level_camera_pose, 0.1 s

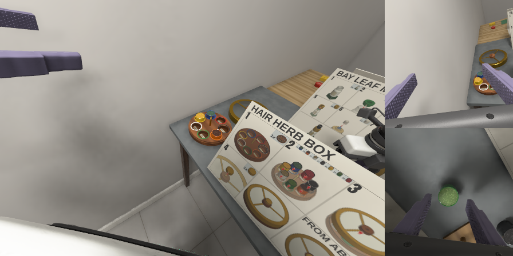R 468 448 213, 1 100 7, 98 1 -19, 68. L -237 69 259, 53 29 79, 76 25 -60, 128. Base. Camera 519, 0 74 67, 100 0 0
R617612303501600507598501481068 L441517315553529579576525440128 B500500500

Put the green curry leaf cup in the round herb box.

hold
